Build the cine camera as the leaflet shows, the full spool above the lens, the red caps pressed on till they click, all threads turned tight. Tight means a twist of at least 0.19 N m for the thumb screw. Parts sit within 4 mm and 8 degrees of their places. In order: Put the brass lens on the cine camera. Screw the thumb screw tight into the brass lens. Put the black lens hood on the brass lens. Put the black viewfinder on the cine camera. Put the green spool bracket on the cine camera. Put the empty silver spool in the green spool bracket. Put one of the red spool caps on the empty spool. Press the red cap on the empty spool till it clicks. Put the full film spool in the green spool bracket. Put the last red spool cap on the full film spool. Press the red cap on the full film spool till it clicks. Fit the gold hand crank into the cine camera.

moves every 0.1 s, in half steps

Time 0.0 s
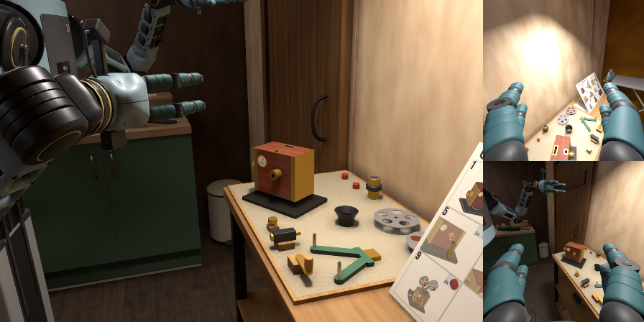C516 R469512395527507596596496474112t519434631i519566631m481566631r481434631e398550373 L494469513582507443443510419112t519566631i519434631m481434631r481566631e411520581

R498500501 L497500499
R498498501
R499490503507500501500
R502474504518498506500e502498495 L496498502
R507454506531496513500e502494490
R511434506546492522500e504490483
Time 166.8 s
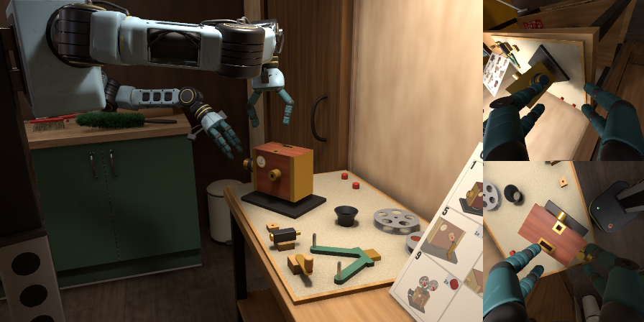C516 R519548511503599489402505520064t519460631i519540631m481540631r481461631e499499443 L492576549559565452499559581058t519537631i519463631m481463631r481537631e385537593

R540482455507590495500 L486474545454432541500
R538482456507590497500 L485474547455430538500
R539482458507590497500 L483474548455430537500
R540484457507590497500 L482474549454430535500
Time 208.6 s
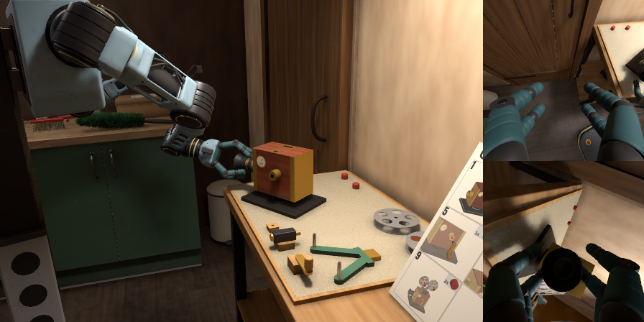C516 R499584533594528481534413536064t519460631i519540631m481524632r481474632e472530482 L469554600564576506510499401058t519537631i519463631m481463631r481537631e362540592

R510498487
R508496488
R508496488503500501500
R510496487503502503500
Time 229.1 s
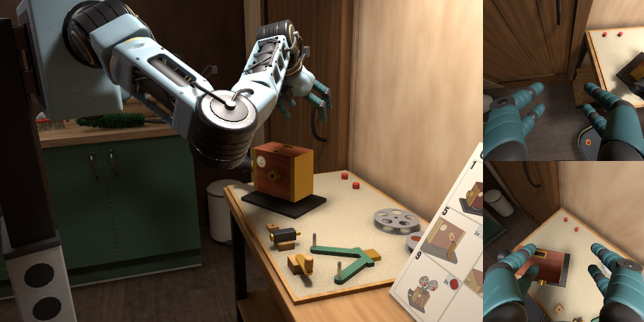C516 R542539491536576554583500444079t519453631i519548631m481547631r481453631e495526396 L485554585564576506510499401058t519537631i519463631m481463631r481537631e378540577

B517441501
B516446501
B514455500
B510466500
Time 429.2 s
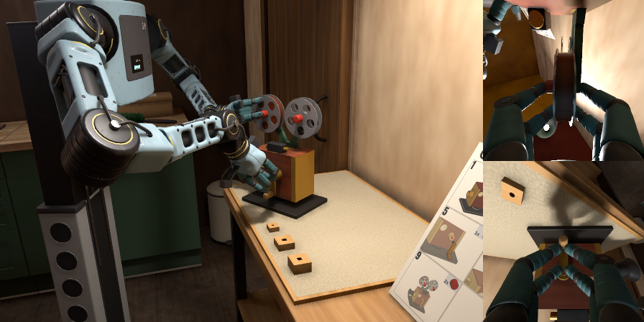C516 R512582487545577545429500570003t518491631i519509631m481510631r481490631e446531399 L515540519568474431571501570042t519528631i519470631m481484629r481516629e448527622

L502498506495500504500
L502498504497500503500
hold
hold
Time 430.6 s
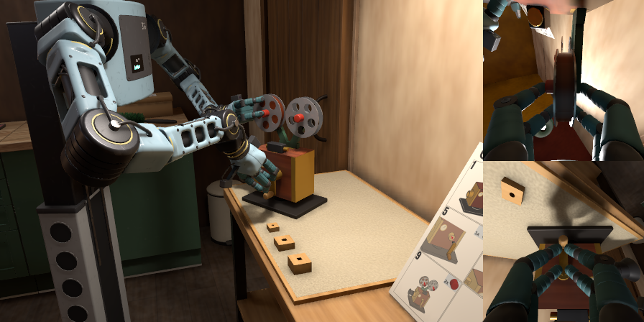C516 R512582487545577545429500570003t518491631i519509631m481510631r481490631e446531399 L516540520568474432571505570042t519528631i519470631m481484629r481516629e448527622

L493500494505500496500t500501500i500499500m500499500r500501500
L491500493507500495500t500503500i500498500m500497500r500503500
R494498496 L491500493506498493500t500505500i500496500m500495500r500505500
R487498490 L491500495t500513500i500487500m500480501r500519501
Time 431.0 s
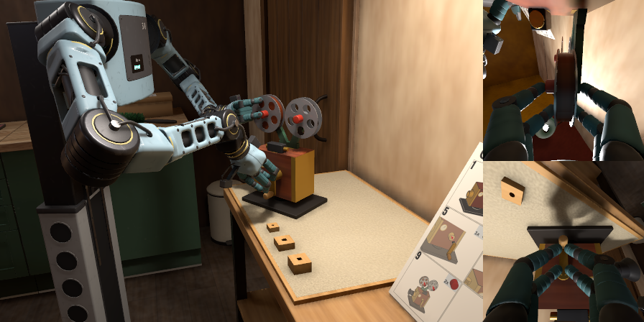C516 R512582487545577545429500570003t518491631i519509631m481510631r481490631e446531398 L515540519568474431571501570048t518531631i519467631m481482629r481519629e448527622

R476498480 Lt500515500i500484500m500477502r500523501
R468498470 Lt500509500i500491500m500480502r500520501
R461500464 Li500498500m500488501
R460500463 Lm500494500r500506500
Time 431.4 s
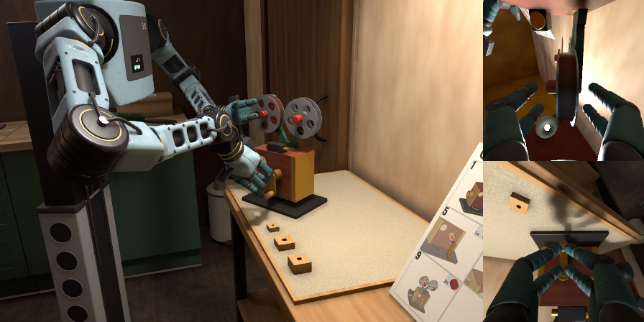C516 R508582483545577545429500570003t518491631i519509631m481510631r481490631e442528395 L515540518568474432571500570072t518543631i519455631m481460631r481540631e448527621

R465500469
R475500476 Lm500498500
R484498487
hold
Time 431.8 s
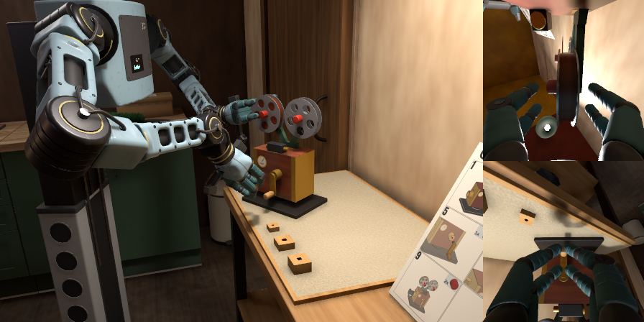C516 R504582479545577545429500570003t518491631i519509631m481510631r481490631e438524391 L515540518568474432571500570070t518543631i519457631m481458631r481542631e448527621

hold
R497500499
L490502507
L482504514
L468510531
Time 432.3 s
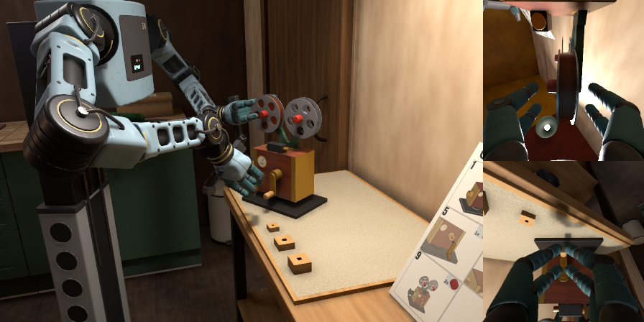C516 R503582478545577545429500570003t518491631i519509631m481510631r481490631e438524391 L514540519568474432571500570070t518543631i519457631m481457631r481542631e447527622

L456514545
L446518553
L443520555
L452516546
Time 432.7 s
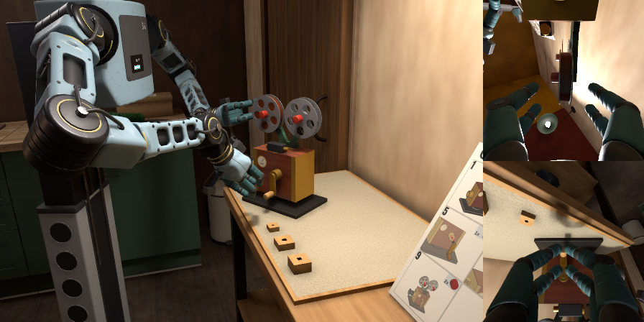C516 R503582479545577545429500570003t518491631i519509631m481510631r481490631e438524391 L506543527568474432571500571070t518543631i519457631m481457631r481542631e444520626

L463514535
L478508520
hold
hold
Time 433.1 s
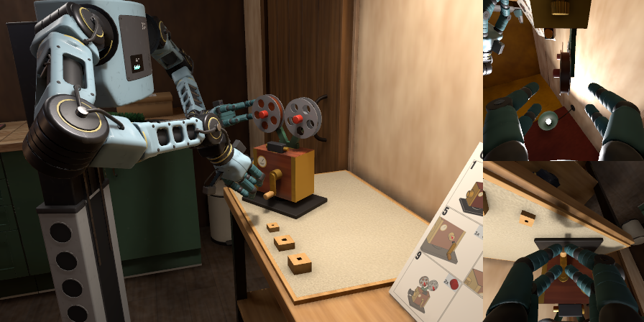C516 R503582479545577545429500570003t518491631i519509631m481510631r481490631e438524391 L502545531568474431571500570070t518543631i519457631m481457631r481542631e442517628

hold
hold
R494492496t500487500i500513500m500512500r500488500 L490496507t500505500i500495500m500495500r500506500
R487482490t500476500i500525500m500524500r500476500 L482494514
R479466481t500468500i500535500m500535500r500465500 L469488528
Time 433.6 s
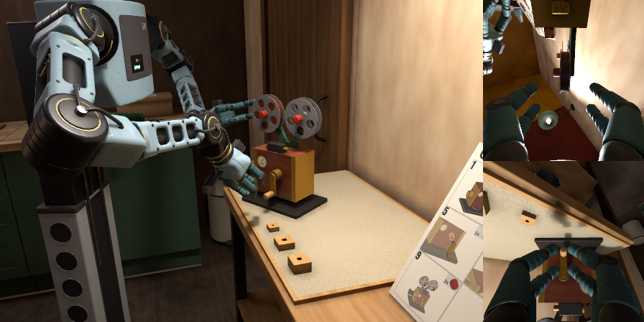C516 R503581478545577545429500570022t518480631i519518631m481518631r481482631e437523390 L501544532568474432571500571076t518546631i519454631m481454631r481546631e442516629

R471454473t500472500i500530500m500530500r500470500 L458486539
R467444468 L449482550r500501500
R464442467 L447480550
R469450472500500500500 L456484545
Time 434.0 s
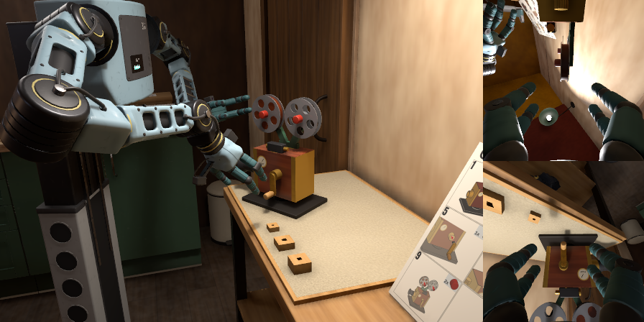C516 R498573473545577545429500571077t518453631i519546631m481546631r481454631e433515385 L494542539568474431571500570080t518548631i519452631m481453631r481548631e440507632

R476464480r500498500 L466488534
R486480488t500499500 L480492519
R491490495
hold
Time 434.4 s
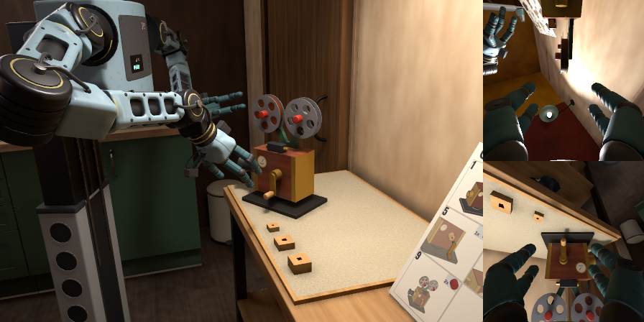C516 R496568471545577545429500571079t518452631i519548631m481548631r481452631e430510383 L490540543568474431571500570080t518548631i519452631m481453631r481548631e439501633

hold
hold
hold
hold
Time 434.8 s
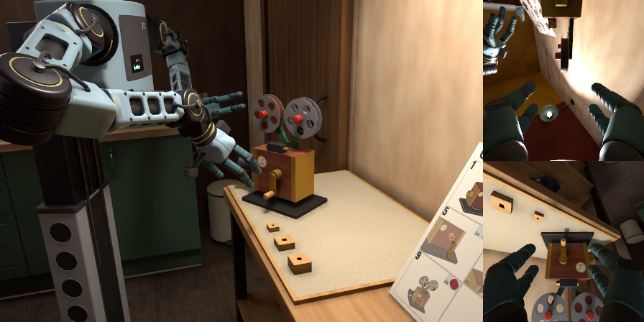C516 R495568471545577545429500571080t518452631i519548631m481548631r481452631e430509383 L490540543568474432571500570080t518548631i519452631m481453631r481548631e439501633

hold
hold
hold
hold
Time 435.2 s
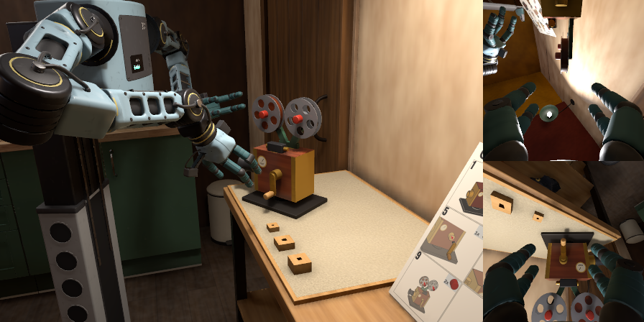C516 R495568471545577545429500571080t518452631i519548631m481548631r481452631e430509383 L490540543568474432571500570080t518548631i519452631m481453631r481548631e439501633

done
